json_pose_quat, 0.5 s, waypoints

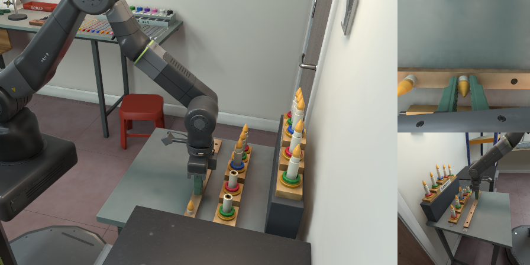R 133 -564 33, 0 0 -100, 97 24 0, 17. Base. Camera -545 -816 680, 78 30 -54, 38 -93 4
{"arm": {"position": [0.133, -0.564, 0.033], "rotation": [0.001, 0.616, 0.787, -0.001], "gripper": 0.017}, "base": [0.000, 0.000, 0.000]}

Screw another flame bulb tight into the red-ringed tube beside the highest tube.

{"arm": {"position": [0.134, -0.567, 0.080], "rotation": [0.002, 0.234, 0.972, 0.000], "gripper": 0.013}}
